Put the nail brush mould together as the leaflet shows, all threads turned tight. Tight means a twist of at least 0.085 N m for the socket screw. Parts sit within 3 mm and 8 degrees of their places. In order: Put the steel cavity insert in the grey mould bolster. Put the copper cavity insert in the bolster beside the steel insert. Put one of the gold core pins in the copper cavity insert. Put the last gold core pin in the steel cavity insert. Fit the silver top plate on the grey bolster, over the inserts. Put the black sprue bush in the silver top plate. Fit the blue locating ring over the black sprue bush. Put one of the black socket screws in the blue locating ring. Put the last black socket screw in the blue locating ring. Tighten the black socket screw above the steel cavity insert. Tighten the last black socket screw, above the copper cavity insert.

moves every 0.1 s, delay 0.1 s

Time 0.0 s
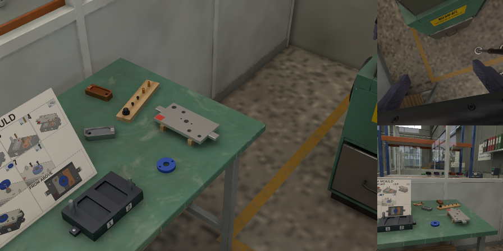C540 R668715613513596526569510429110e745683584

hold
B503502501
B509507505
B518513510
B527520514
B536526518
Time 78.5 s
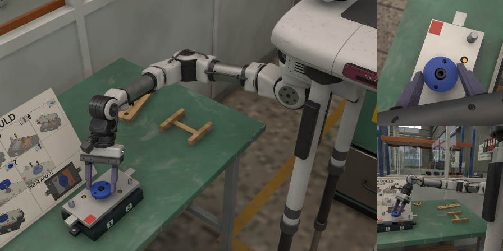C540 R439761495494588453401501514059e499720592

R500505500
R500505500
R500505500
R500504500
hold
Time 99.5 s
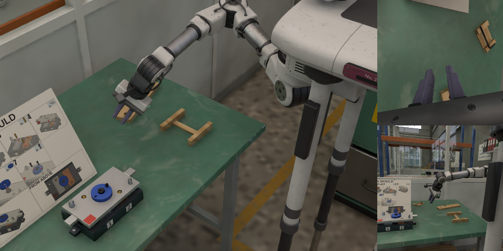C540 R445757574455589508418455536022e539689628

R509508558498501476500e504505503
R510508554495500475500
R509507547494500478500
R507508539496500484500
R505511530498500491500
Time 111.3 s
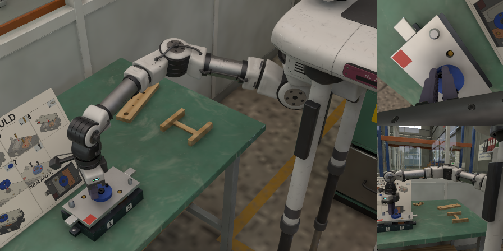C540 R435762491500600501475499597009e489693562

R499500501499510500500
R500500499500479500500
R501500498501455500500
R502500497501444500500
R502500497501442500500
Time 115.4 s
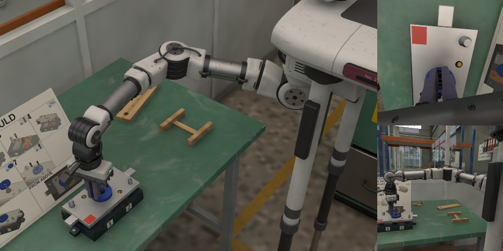C540 R435762490500600500416500554008e489695562

R498500502499558500500
R498500503499558500500
R499500503499554499510
R499500502499535500506
R499500501500510500500
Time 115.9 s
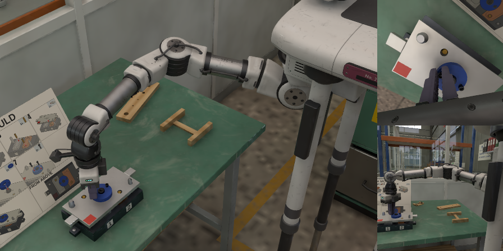C540 R435762491500600500494500600015e489692562

R500500499500479500500
R501500497501455500500
R502500497501444500500
R502500497501442500500
R502500498501442500500
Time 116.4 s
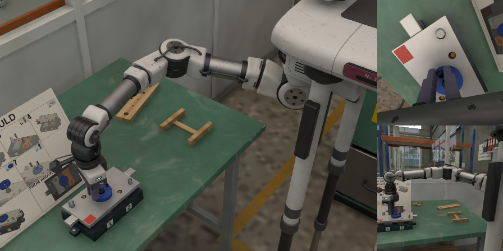C540 R435762490500600500428500569014e489694562

R502500499501442500500
R503500499500442500500
R503500500500446500486
R502500500500465500500
R501500500500490500500
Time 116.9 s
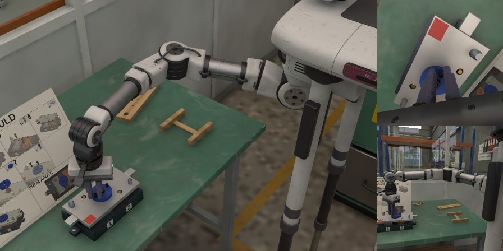C540 R436762490500600500401500486014e489696563

R499500500500521500500
R498500500500545500500
R497500501499556500500
R497500501499558500500
R498500502499558500500
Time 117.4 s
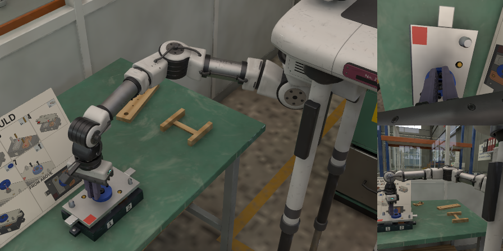C540 R435762490500600500410500544009e489696562

R498500503499558500500
R499500503499558499500
R499500503499554499510
R500500502500535500506
R500500501500510500500
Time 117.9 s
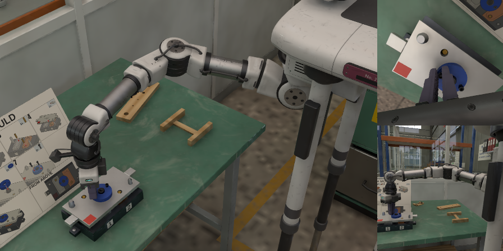C540 R434762491500600500493500600009e489693562

R500500499500479500500
R501500498501455500500
R502500498501444500500
R502500497501442500500
R502500498501442501500
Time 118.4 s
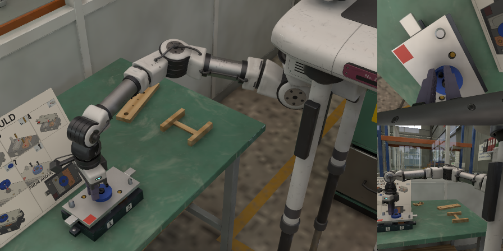C540 R435762490500600500436500576015e489694562

R503500498501442500500
R503500499501443500500
R502500500501446500485
R501500500500465500500
R501500500500490500500
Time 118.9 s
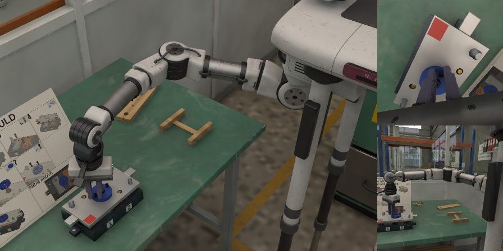C540 R436762490500600500401500483014e489697563

R499500500500521500500
R498500500499545500500
R498500501499556500500
R497500501499558500500
R498500502499558499500
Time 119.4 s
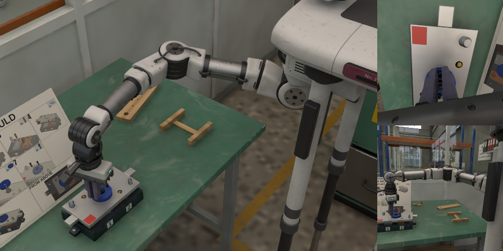C540 R435762490500600500410500545009e489696562

R498500503499558500500
R498500503499558500500
R499500503499554500510
R499500502499535500506
R500500501500510500500
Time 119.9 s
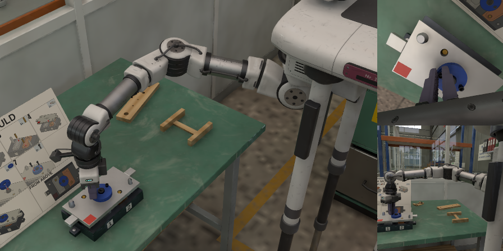C540 R435762491500600500490500600009e489693562

R500500499501479500500
R501500498501455500500
R502500497501444500500
R502500498501442500500
R502500498501442500500
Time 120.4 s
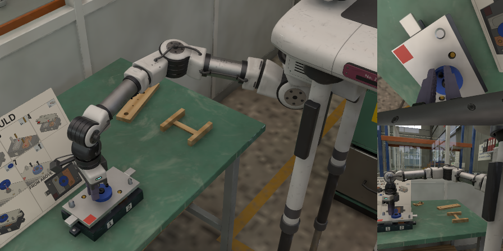C540 R435762490500600500436500577015e489694562

R502500498501442500500
R503500499501442500500
R503500500501446500485
R502500500500466500500
R501500500500490500500
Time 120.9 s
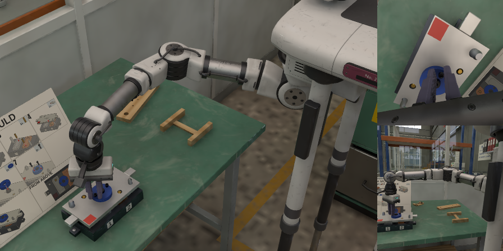C540 R436762490500600500401500483015e489697563

R499500500500520500500
R498500500499545500500
R498500500499557500500
R497500501499558499500
R498500502499558499500
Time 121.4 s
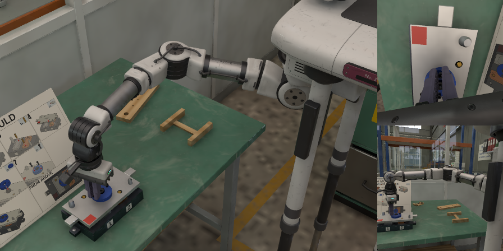C540 R435762490500600500411500545008e489696562

R498500502499558500500
R498500503499558500500e502490500
R499500503499554500500
R499500502499534500500
R500500501500512500500
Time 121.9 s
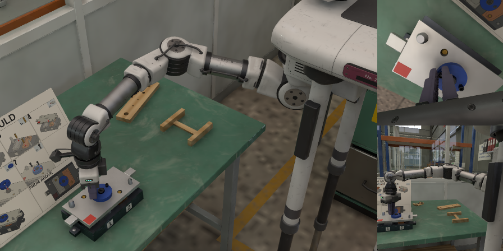C540 R435762491500600500490500600008e489692562

hold
hold
R500500500500501500510
R500500500500498500506
R500500499501477500500
R500500498501455500500
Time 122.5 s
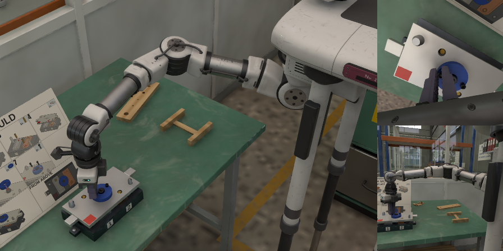C540 R435762491500600500490500600018e489692562

R501500497501444500500
R502500498501442500500
R503500498500442500500
R503500498500442500500
R503500499501442501500
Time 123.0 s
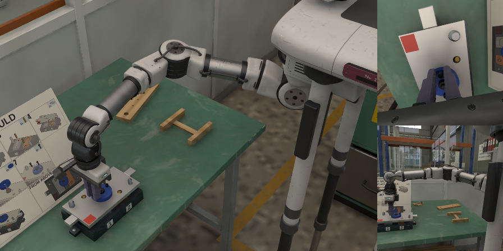C540 R435762490500600500410500543014e489695562

R503500500501446501486
R502500501501466500500
R500500500500490500500
R499500499499521500500
R498500499499545499500
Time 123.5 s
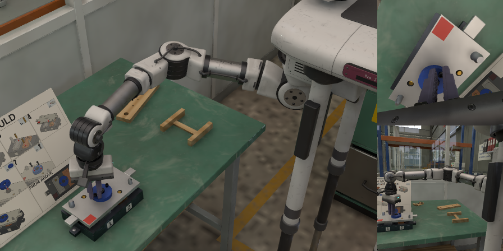C540 R436762490500600500401500487009e489696563

R497500500499556499500
R497500501499558500500
R497500501499558500500
R498500502499558500500
R498500502499558500500
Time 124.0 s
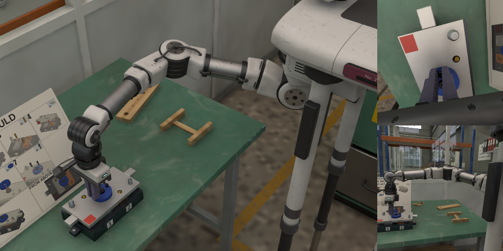C540 R435762490500600500429500571009e489694562

R499500503499554500510
R499500502499535500506
R499500501500510500500
R500500499501479500500
R501500498501455500500
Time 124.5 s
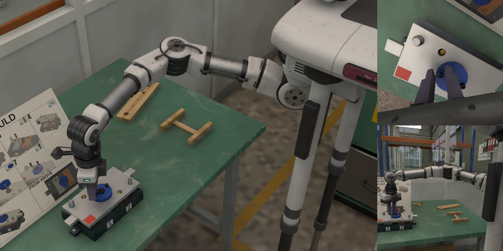C540 R434762491500600500490500600017e489693562

R501500497501444500500
R502500498501442500500
R503500498501442500500
R503500499501442500500
R503500499500442500500
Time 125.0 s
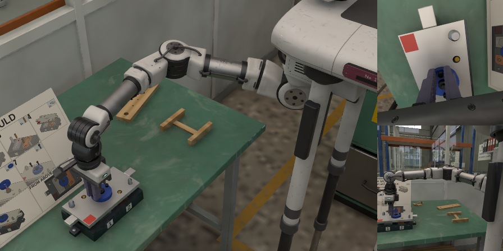C540 R435762490500600501415500552015e489695562

R503500500500446500485
R501500500501465500500
R500500499500490500500
R499500499500521500500
R498500500499545500500
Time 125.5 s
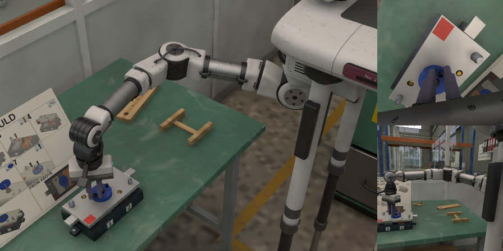C540 R436762490500600500401500487009e489696563

R498500501499556500500
R497500501499558500500
R498500502499558499500
R498500503499558500500
R499500503499558500500
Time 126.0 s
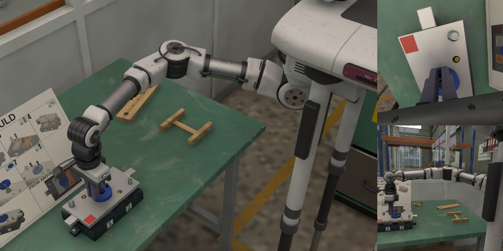C540 R435762490500600500429500571008e489695562

R499500503499554500510
R499500502500534500507
R500500501500510500500
R500501499500480500500
R501500498501455500500
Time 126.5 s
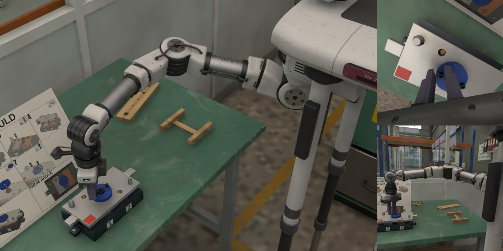C540 R435762491500600500494500600018e489693562

R501500497501444500500
R502500497501442500500
R502500498501442500500
R503500499501442500500
R503500499501442500500
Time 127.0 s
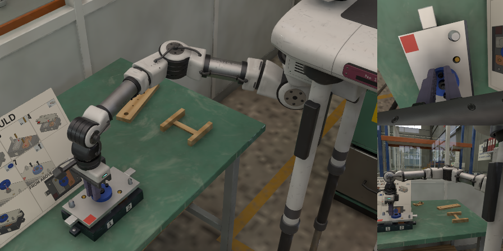C540 R435761490500600500410500543015e489696562

R503501500501446501485
R502500500500465500500
R500500500500490500500
R499500500500521500500
R498500500499545500500
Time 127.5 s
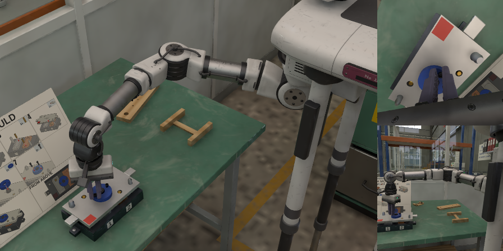C540 R436762490500600500401500487009e489697563

R498500500499556500500
R497500501499558500500
R497500501499558500500
R498500502499558500500
R498499503498558500500
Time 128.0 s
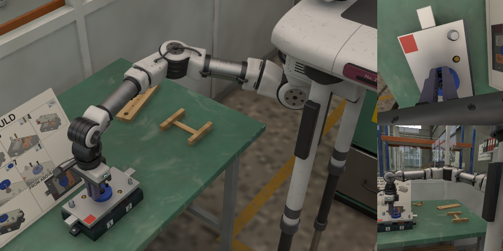C540 R435762490500600501437499578009e489694562

R499499503498554500510
R499499502499535500506
R500499501500510500500
R500499499501479500500
R500499498501455500500
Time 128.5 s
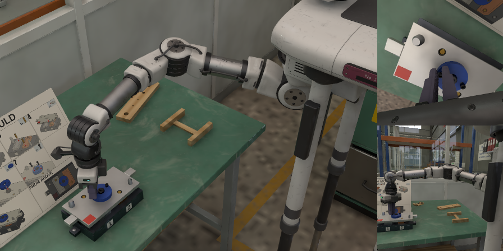C540 R435762491500600500494500600010e489693562

R502501497501444500500
R502501497501442500500
R502500498501442500500
R503500498501442500500
R503501499501442500500
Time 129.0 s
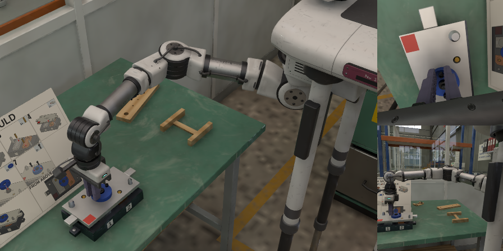C540 R435761490500600500415500552015e489696562

R503501500501446500485
R502500500500465500500
R501499500500486500500
hold
R500500500
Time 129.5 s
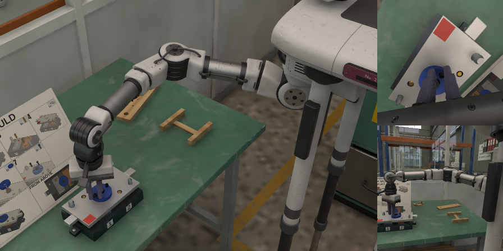C540 R436762490500600500402500480009e489697563

hold
hold
hold
hold
R499500500499524500500
R498500500499548500500
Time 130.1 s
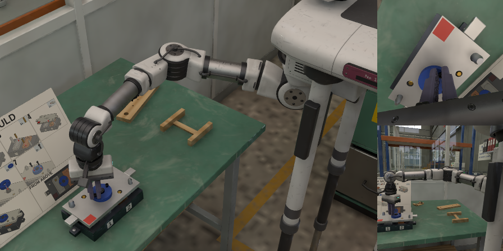C540 R436762490500600500401500484008e489697563

R498500501499557500500
R498500501499558500500
R498500502499559499500
R498500503499559499500
R499500503499558500500
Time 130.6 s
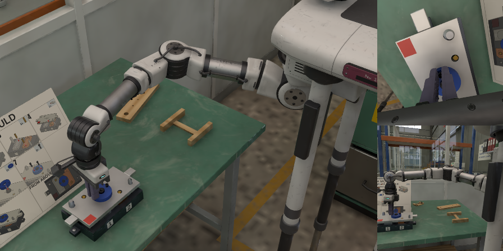C540 R435762490500600500437500578008e489695562

R499500503500554500510
R500500502500535499507e501494499
R500500501500510500500
R500500499500479500500
R501500498501455500500
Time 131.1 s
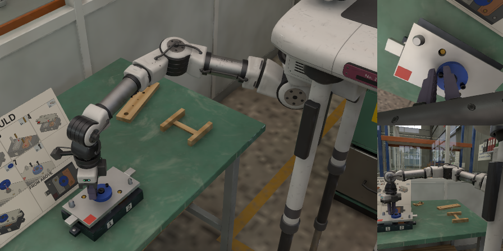C540 R434762491500600500482500598018e489693562

R501500497501444500500
R502500497501442500500
R502500498501442500500
R503500498501442500500
R503500499501442500500
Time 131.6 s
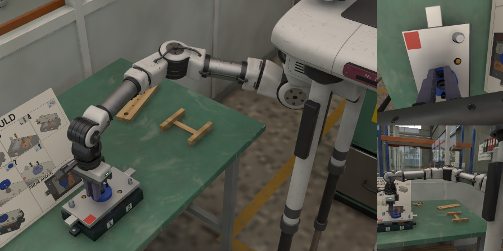C540 R435762490500600500410500543015e489695562

R503500500500446500485
R502500500500465500500
R500500500500490500500
R499500500500521500500
R498500500499545500500
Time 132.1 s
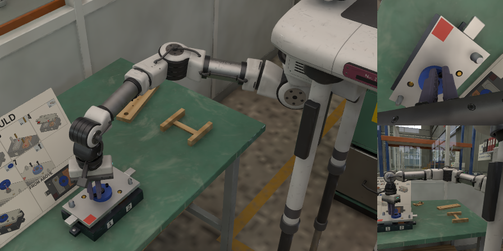C540 R436762490500600500401500486009e489697563

R498500501499556500500
R498500501499558500500
R498500502499558499500
R498500503499558499500
R499500503499558500500
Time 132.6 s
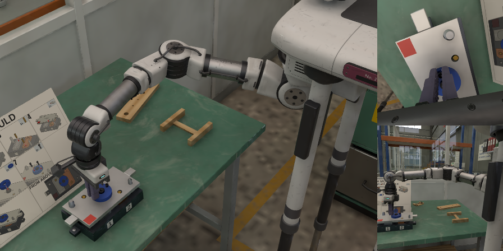C540 R435762490500600500437500578009e489695562

R499500503500554500510
R500500502500535499506
R500500501500510500500
R501500499500479500500
R501500498501455500500
